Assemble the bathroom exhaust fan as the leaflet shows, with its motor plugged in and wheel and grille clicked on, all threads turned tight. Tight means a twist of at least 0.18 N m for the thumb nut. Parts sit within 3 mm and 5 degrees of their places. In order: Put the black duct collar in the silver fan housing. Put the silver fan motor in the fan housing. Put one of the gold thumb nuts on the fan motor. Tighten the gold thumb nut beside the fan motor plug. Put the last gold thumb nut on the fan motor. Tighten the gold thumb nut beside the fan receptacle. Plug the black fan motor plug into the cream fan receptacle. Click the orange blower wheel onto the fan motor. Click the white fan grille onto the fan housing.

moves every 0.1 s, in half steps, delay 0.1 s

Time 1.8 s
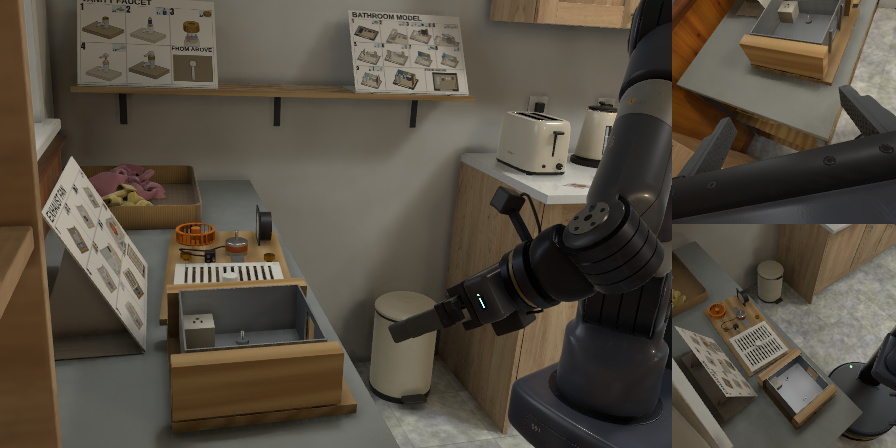C518 R533582422440559553566499575110e604500450

hold
B499498500
B497492500
R499500503 B495484500
B492475500
B489467500
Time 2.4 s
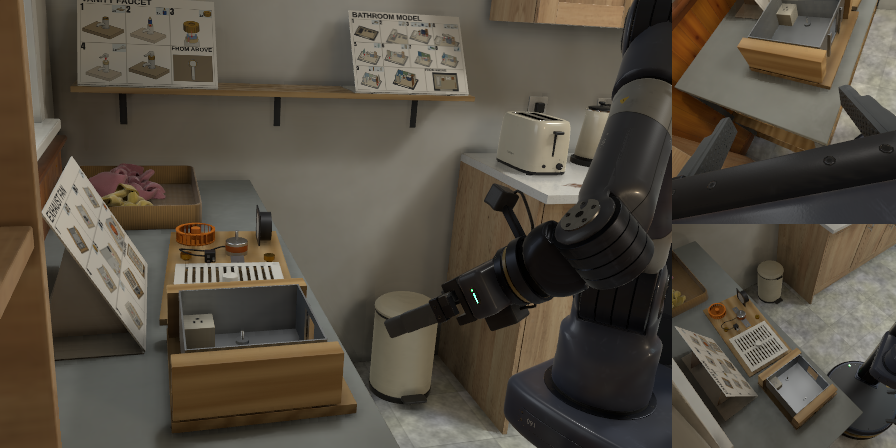C518 R531582426440559553566499575110e602500453

B486460499
B485455499
B483448500
R499498503 B481444500
B479439499
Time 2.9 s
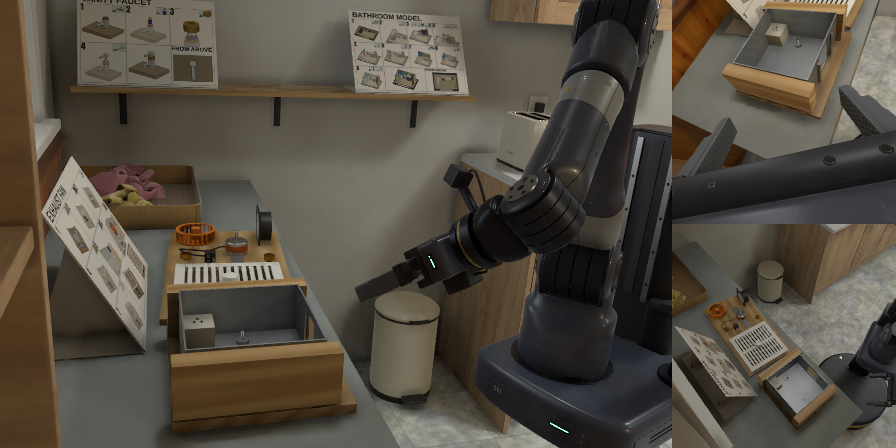C518 R524582450440559553566499575110e595500476

B478436499
B478434499
B478433499
B478433500
B478435500
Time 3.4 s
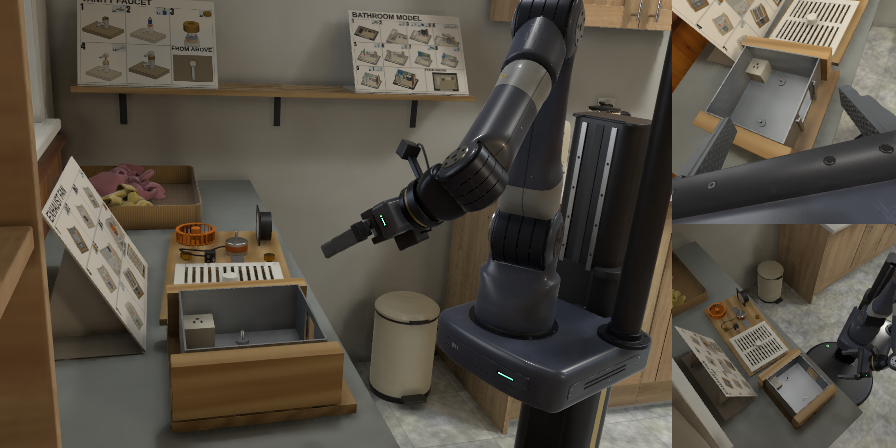C518 R512582487440559554566499575110e585500511

B478436499
B479439499
B481444500
B482448500
B484454499
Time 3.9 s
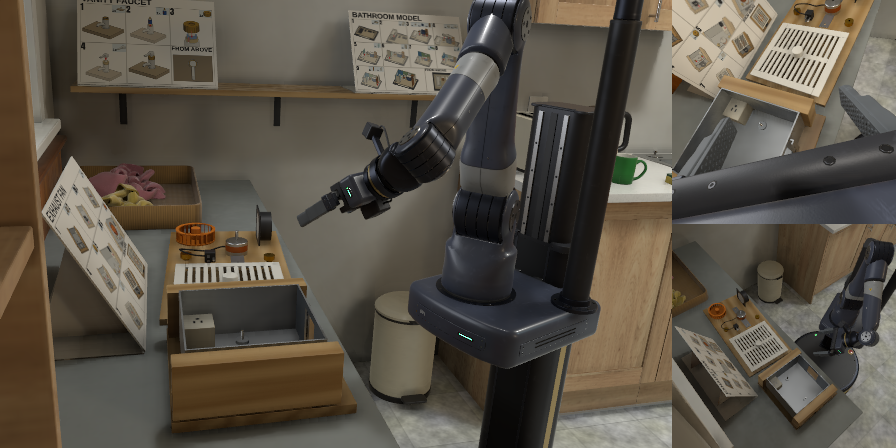C518 R502582520440560554566499575110e574500545

B487460499
B490468500
B492474500
B494483500
B497491500
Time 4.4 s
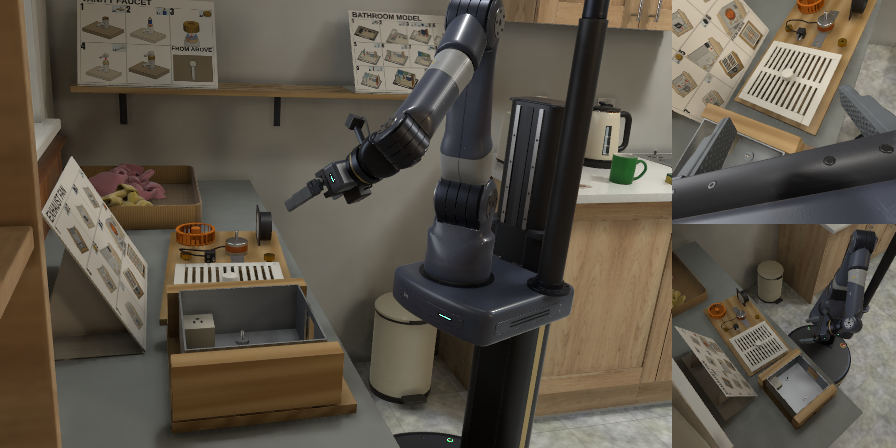C518 R496582539440560554566499575110e568500565

hold
hold
hold
hold
R499500506499502498490
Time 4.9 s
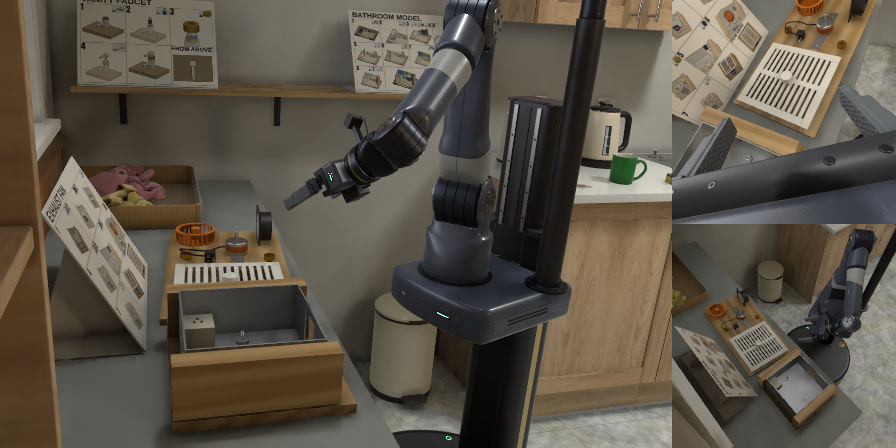C518 R496582539440559554566499575110e567500567

R499504522493508493500
R500510545484516486500
R502516574476530480500
R501520596467540474500
R498522603459548476500
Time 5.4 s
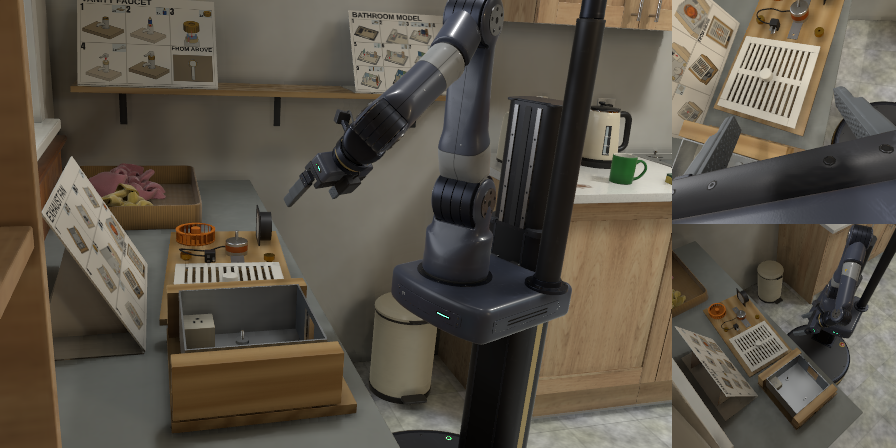C518 R496585551457573553578500563100e568499573

R499522604457552480500
R499522604454554484500
R498522603453556489500
R496520599455556495500
R493520601457558499500
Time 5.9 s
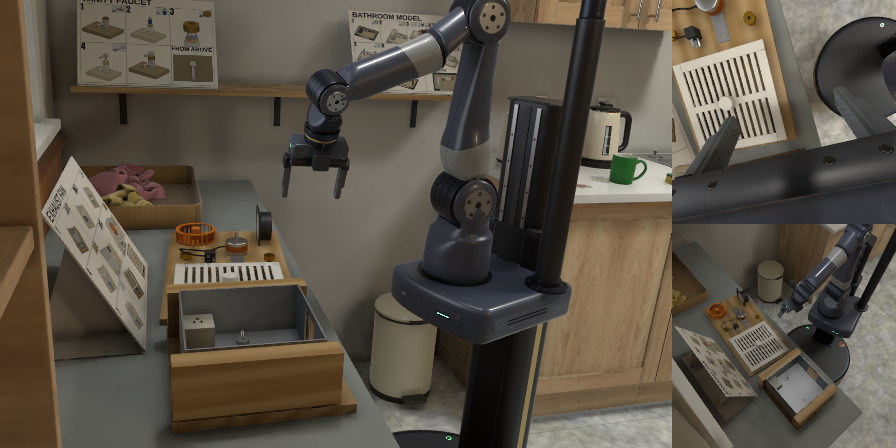C518 R496591578492596528598504517100e573498582

R492522600458558505500
R489522599459558509500
R488522602461558513500
R484524607463558516500
R483524605468554520500
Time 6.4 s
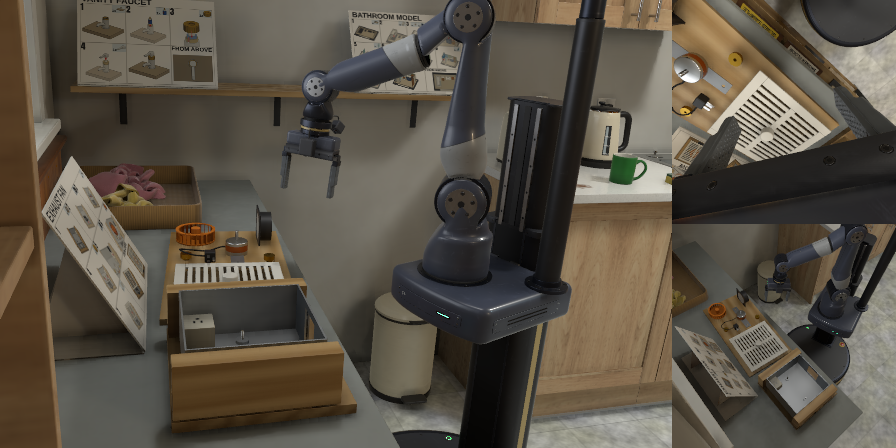C518 R493597605490599492592506461100e569498585

R483526605470552524500
R485528604473550524500
R483530605475550525500
R481532606478548525500
R479534605483546525500
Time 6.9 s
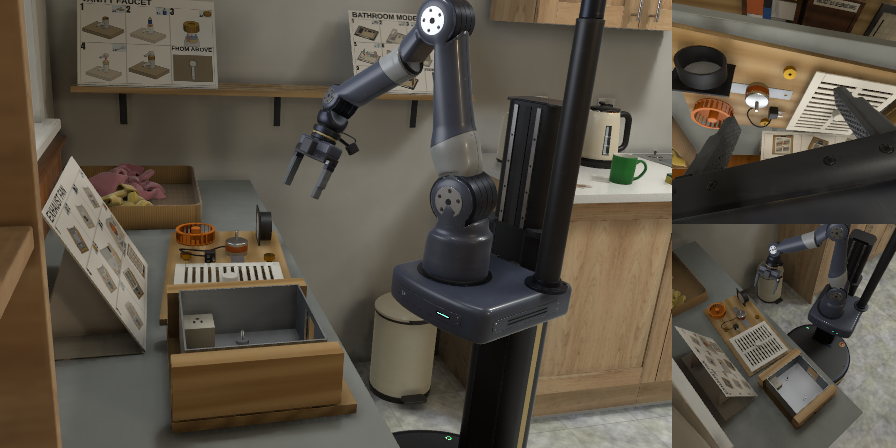C518 R488604633460589477561507421100e560501598

R475540600485544526500
R471548594485542526500
R463560573485538521500
R456568546486530516500
R461558517490518511500
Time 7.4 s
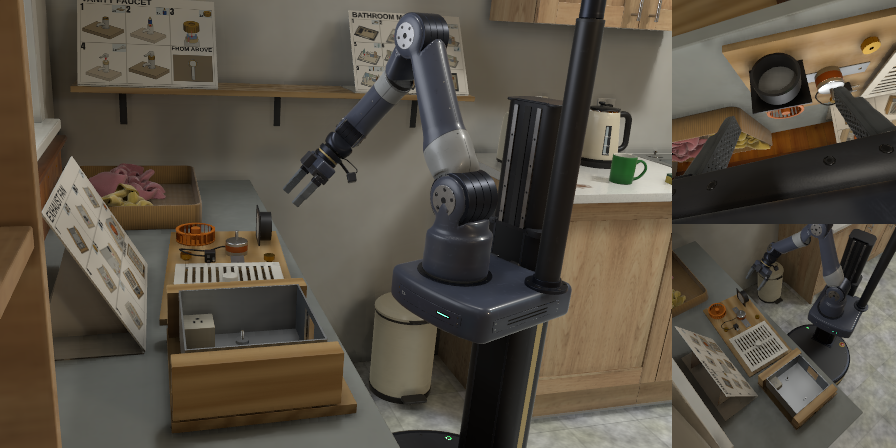C518 R479619659433573486523502403100e549512622

R471544499494510506500
R483522492497504502500
R493508493
hold
hold
hold
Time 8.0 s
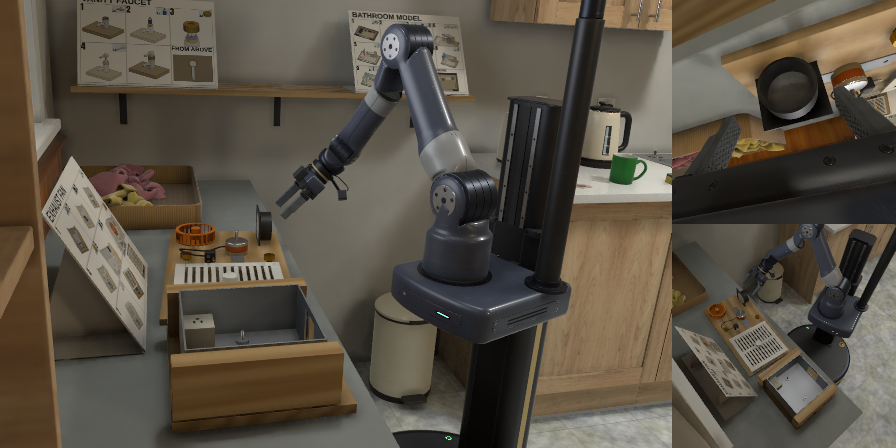C518 R475625659431571487518500402100e545516626

hold
hold
R500498496
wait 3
R494512494
R486526492
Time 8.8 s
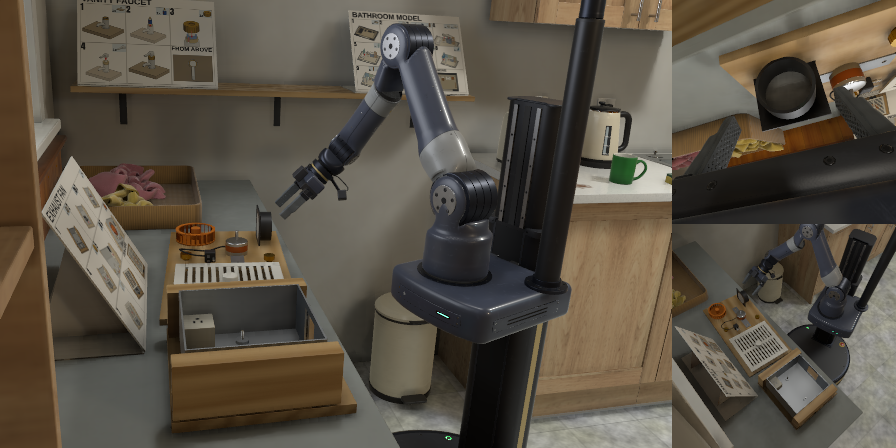C518 R475624658431571487519500402100e545515626

R476534489501500502500
R470536490
R470534490
R472530494
R478522495
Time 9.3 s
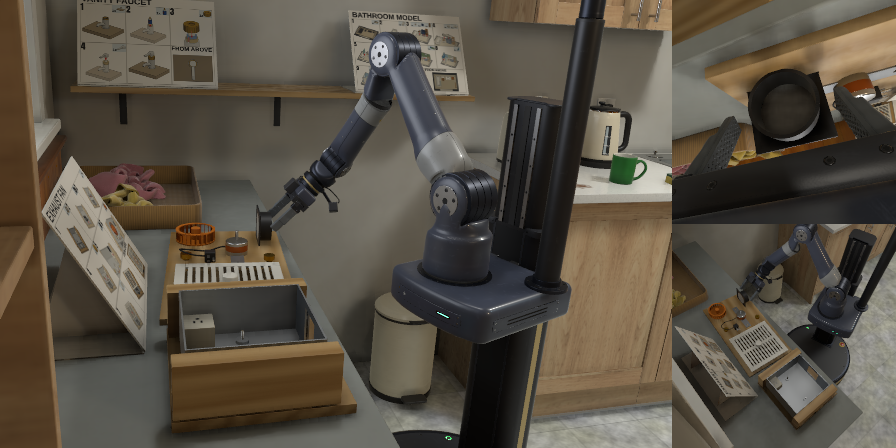C518 R468633656430570487519500402100e538521629

R483516496
R491508496
hold
hold
R502498499500500500460
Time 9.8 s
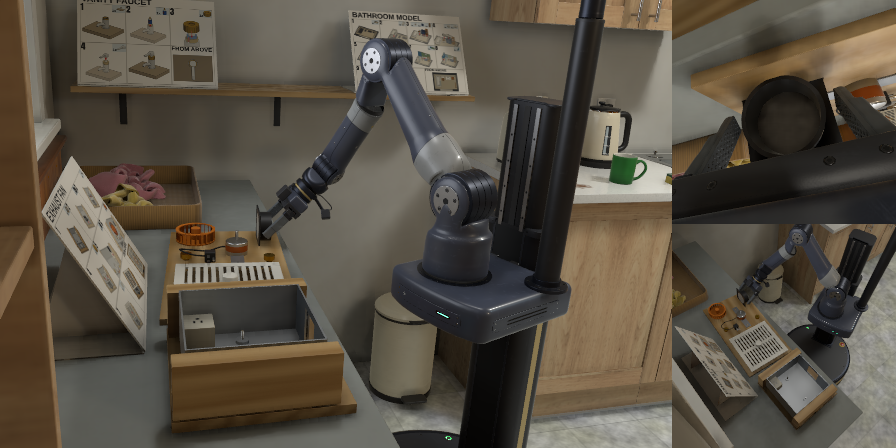C518 R464637655430570487519500402100e534524630

R502498499500500500460
R502500499500500500460
R500500500500500500460
R500500500500500500460
R502498499500500500460
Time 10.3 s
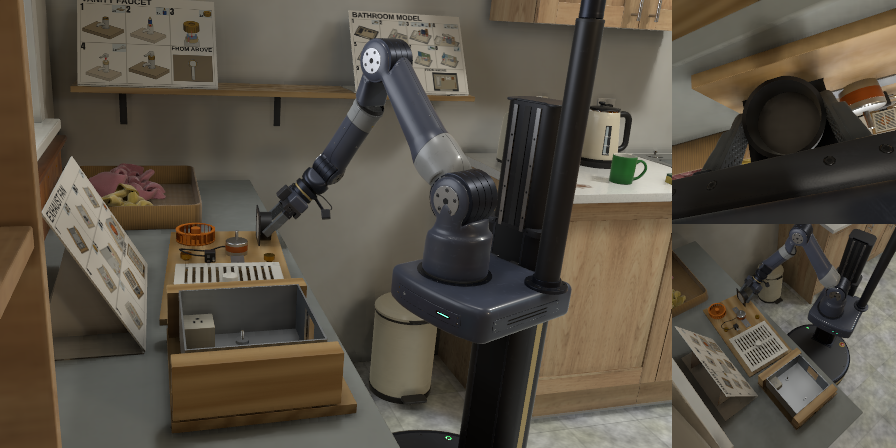C518 R464637656430570487519500402074e534524630

R502498499500500500490
R500498500500500500490
R499498498500500500490
hold
hold
R502500499
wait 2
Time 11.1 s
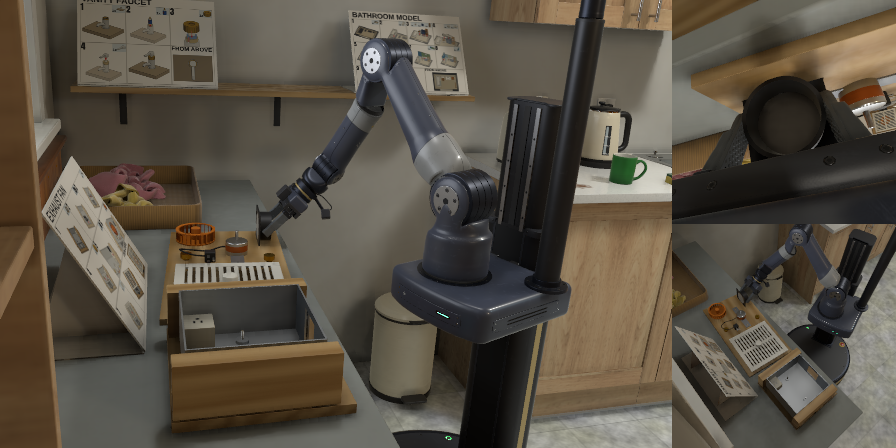C518 R465637655430570487519500402074e534524630

hold
R500478500
R500454500501502502500
R501426502507508503500
R499406503509514504500
R501392497510520508500
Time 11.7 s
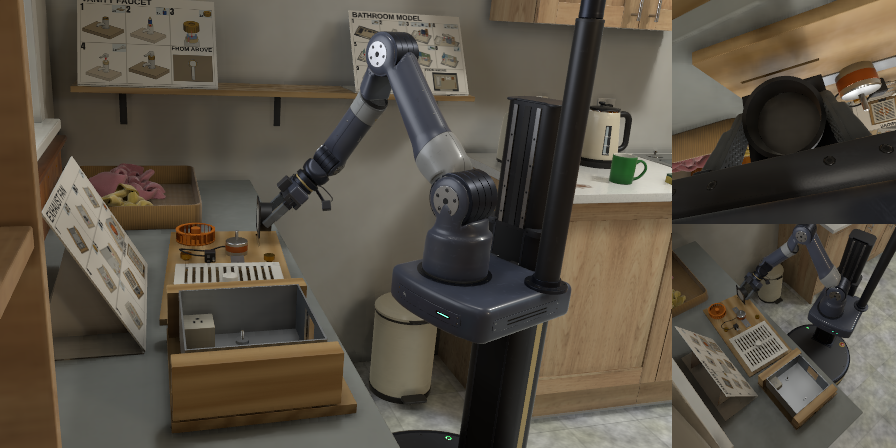C518 R465625656429570492515503401074e541515622

R501394487511524510500
R511408460507524507500
R519430432502520503500
R525454411499516503500
R526472401496512500500
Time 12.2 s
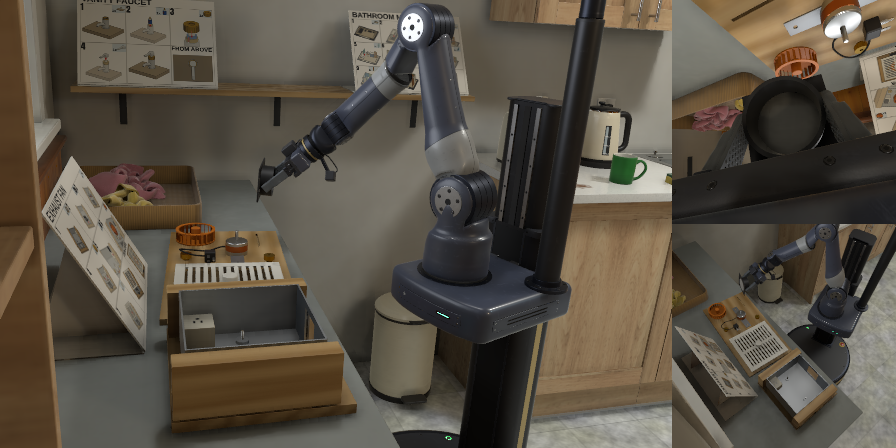C518 R467603648425566509495509401074e553504604

R528486398494506499500
R529492395494502499500
R529492392
R528492393496498500500
R528494393496496500500
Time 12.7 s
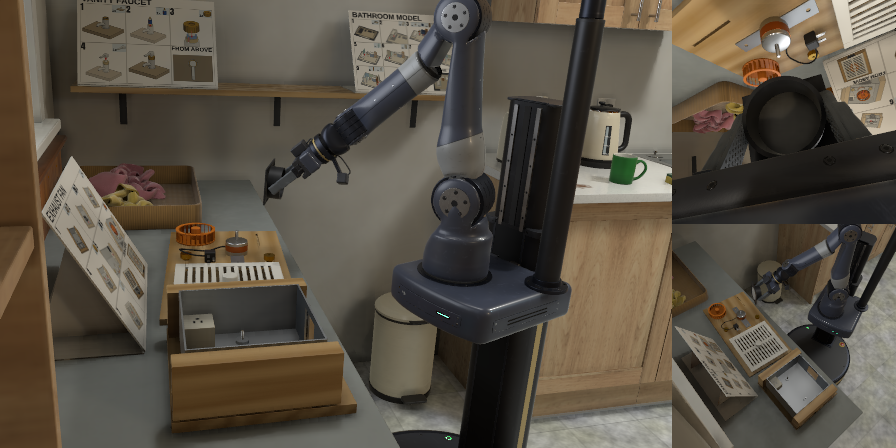C518 R474599620426566512489506401074e568498587

R528496393496492500500
R528496393497490502500
R528496390497488502500
R526498391495484503500
R527500389494482501500
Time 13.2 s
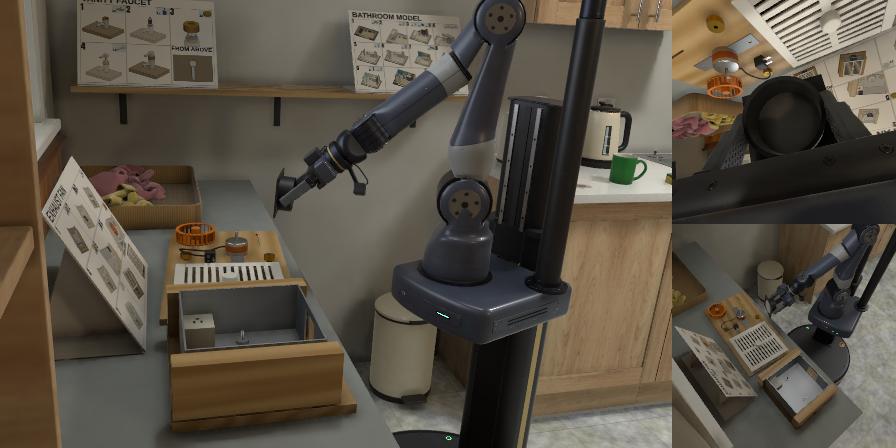C518 R482598592425566506495503400074e584498582

R527500389494482499500
R529500388494480499500
R527502389494480499500
R527504389496480498500
R528506386496480498500
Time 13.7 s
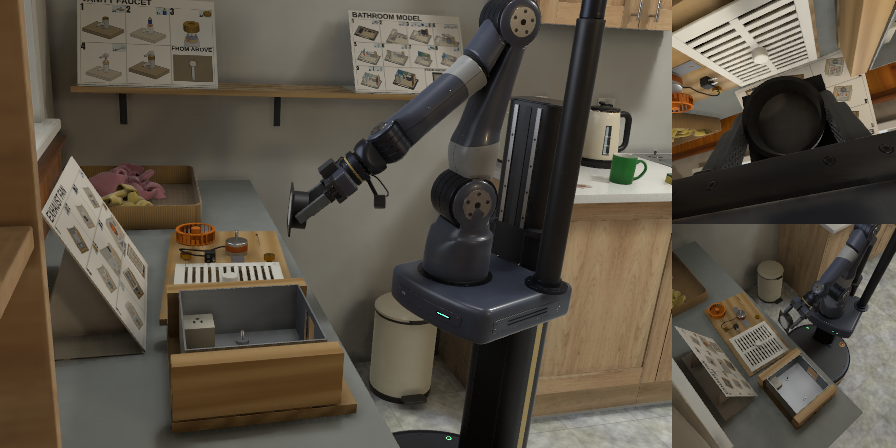C518 R490598562425565491511498401074e589499587

R529506388496480498500
R529506388498482497500
R527508389498486497500
R528508390498488497500
R528510393498490497500
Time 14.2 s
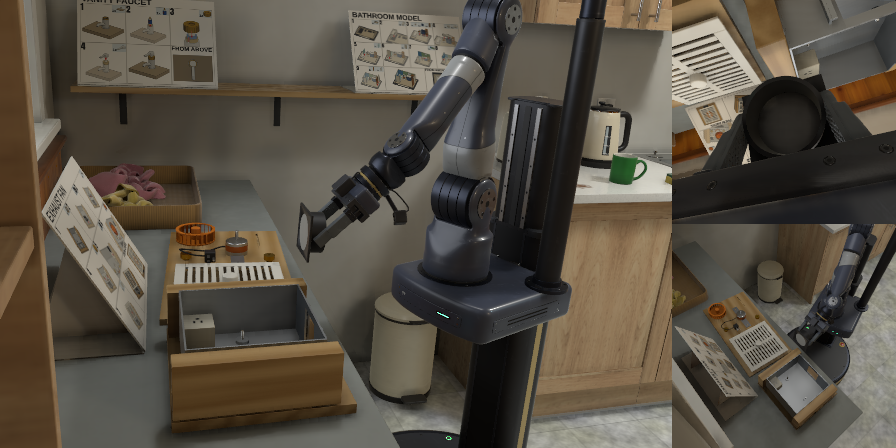C518 R499600530429567478527496404074e577498583

R528514398501494497500
R523520405
R518524427503502498500
R512526452503504498500
R509524473503504498500
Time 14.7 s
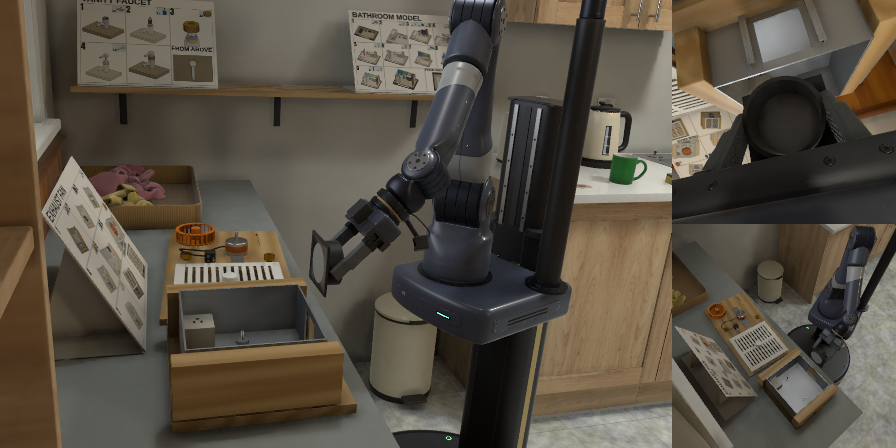C518 R505604507431569477529497404074e570499569

R504522488503504498500
R502518496503504498500
R500512500
hold
hold
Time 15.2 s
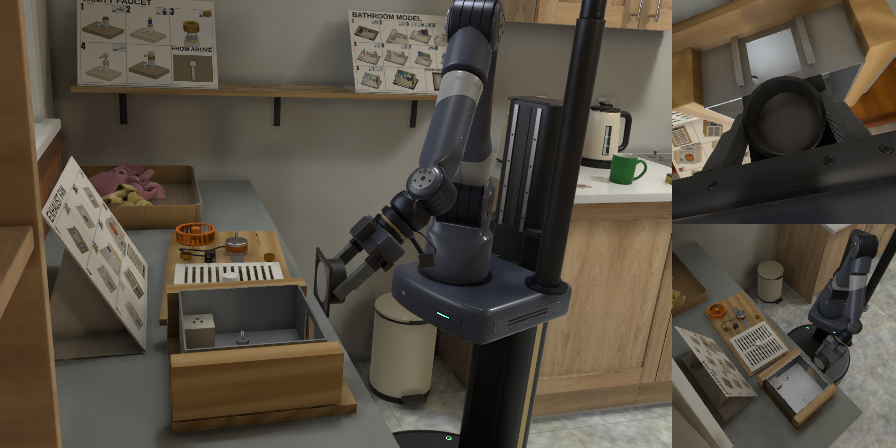C518 R507610503432571482525500403074e567501560

hold
hold
R499500503
R499500506
hold
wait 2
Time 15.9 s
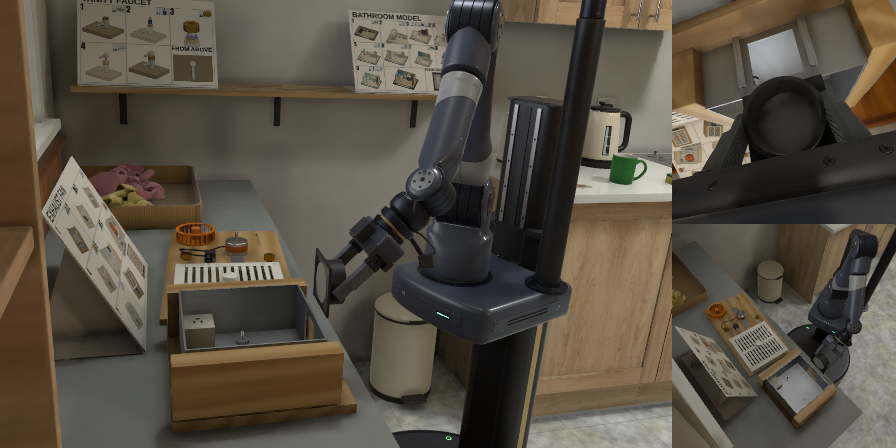C518 R507610504432571482526500403074e567501560

R491506501502500499500
R485512502
R484514501
R488512500
R493512500
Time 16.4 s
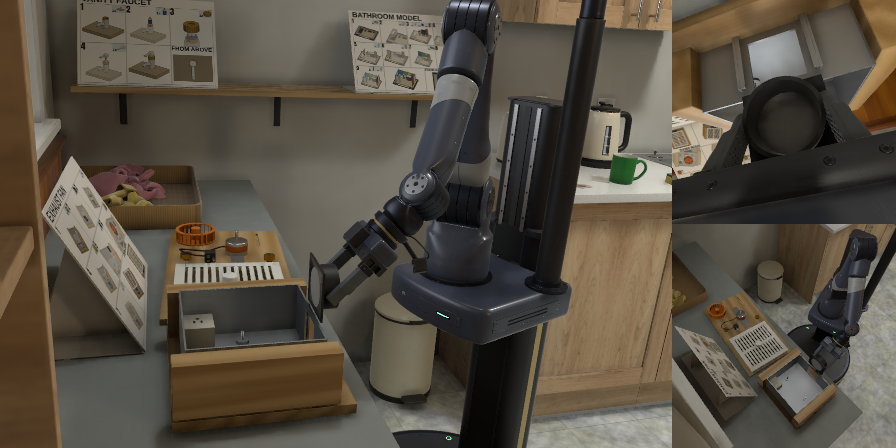C518 R504612503432571482526500403074e565502558

R497512502
R498510501
R498514501
R498522501
R499530503
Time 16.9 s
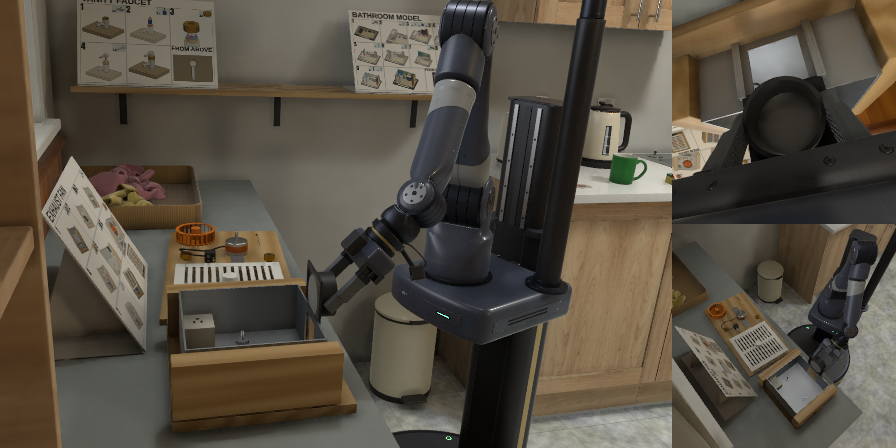C518 R503616503432571482526500403074e563503555

R501536502
R501544502
R501548502
R499548503
R499540503
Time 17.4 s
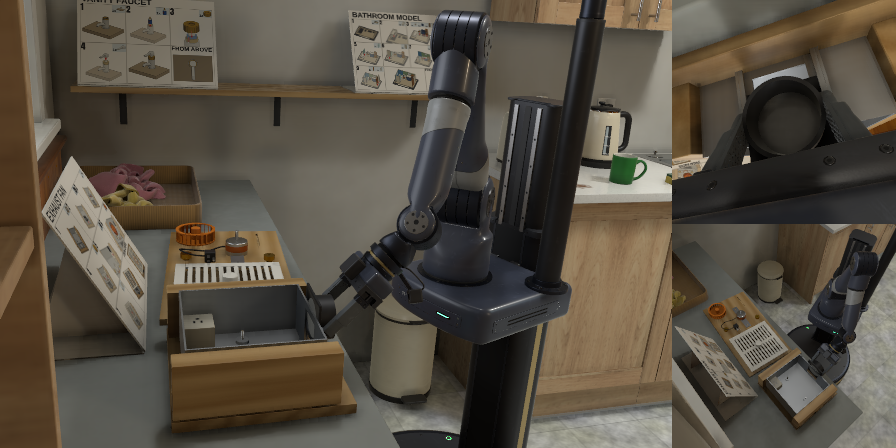C518 R503629503432571482525500403074e557509543

R501532502
R501524502
R499516503
R499508503
hold
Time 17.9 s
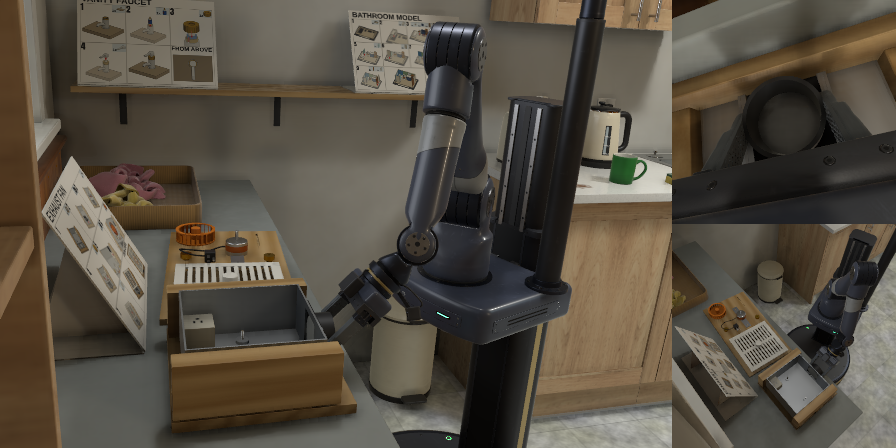C518 R503634503432571482525500403074e555513537

hold
R499502503502500499516
hold
hold
hold
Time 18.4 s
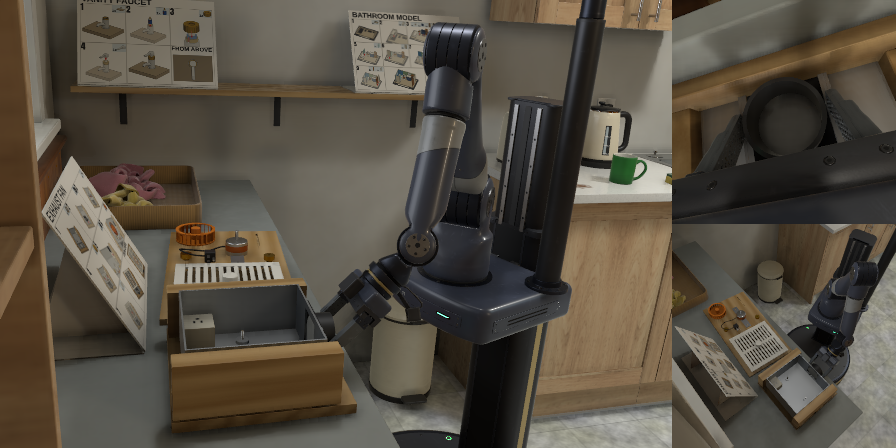C518 R503635503432571482526501403089e555513537

hold
hold
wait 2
R509482504
R520464506
R535440511
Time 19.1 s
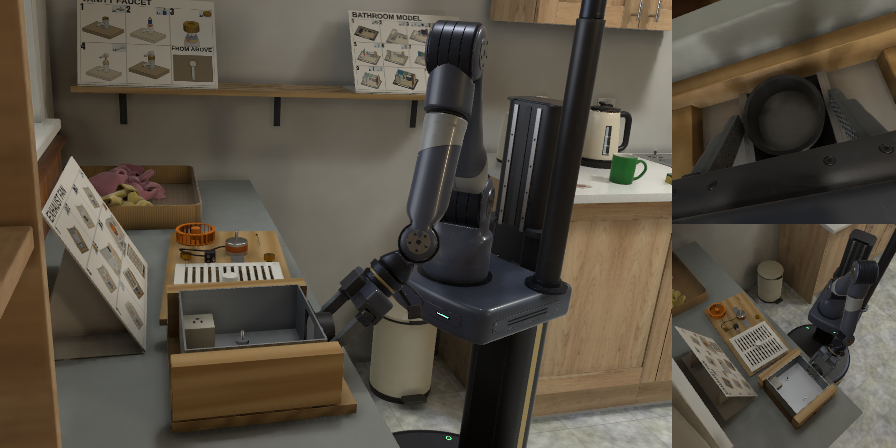C518 R505632504432571483525501403090e556512538

R541428517500500500490
R527434535499500498500
R503452554501502497500
R481468575498502497500
R468478588498502497500
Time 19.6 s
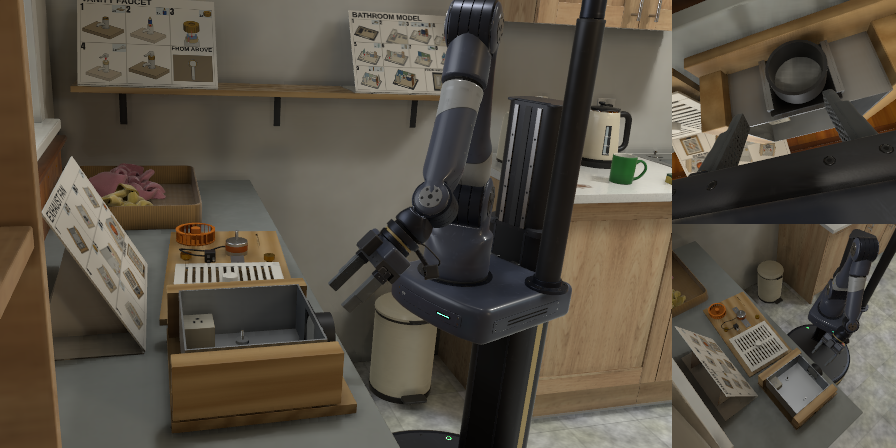C518 R510617515433572482525499403080e567501562

R459484596496506498500
R457484600496510498500
R457486600496512498500
R457486600497514499500
R455488601497516499500
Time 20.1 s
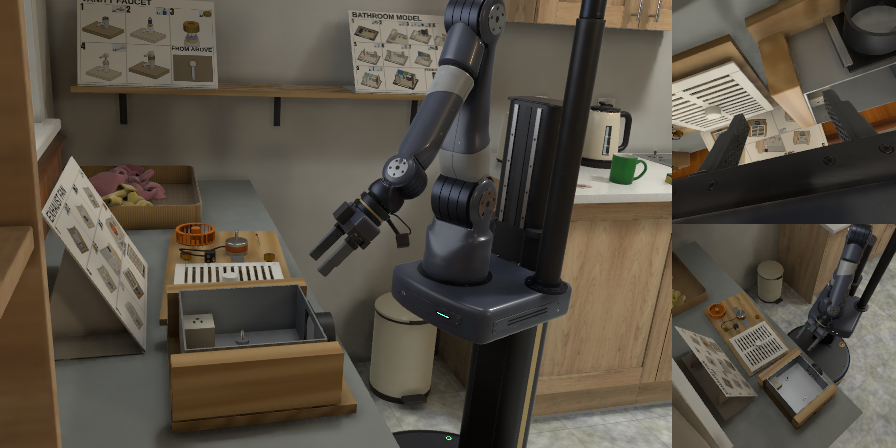C518 R500613539433573484518495402080e570498576

R455488601500518500500
R455490601500518500500
R455492601502516499500
R455494601502516499500
R455494601501514497500
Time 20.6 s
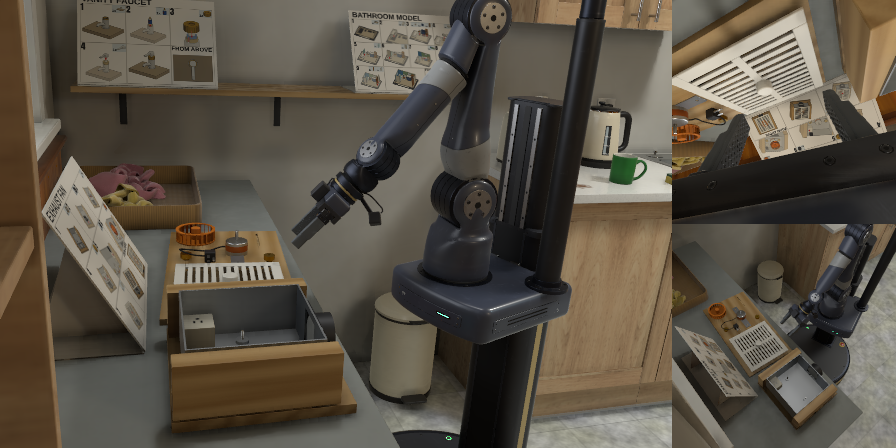C518 R488610566433573493504495400080e574498582

R456496603502512496500
R455498601504512495500
R457502600504510495500
R456502603503506493500
R457504600505502492500
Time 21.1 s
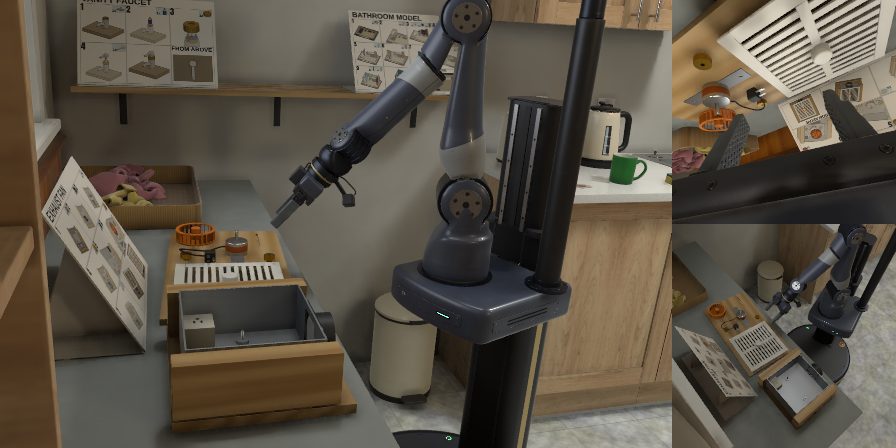C518 R475609595436577501494496400080e564499585

R458506599505500492500
R457508598505498492500
R456512596506494491500
R456522591507488489500
R456534584505484485500
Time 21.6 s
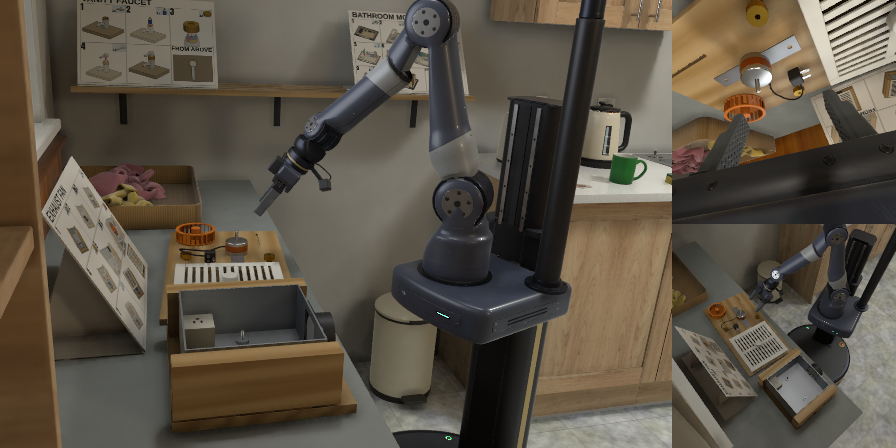C518 R463613621443582501500501400080e549503596

R462552557503480482500
R470564528502478480500
R479558508500482481500
R487544499499486487500
R495522496
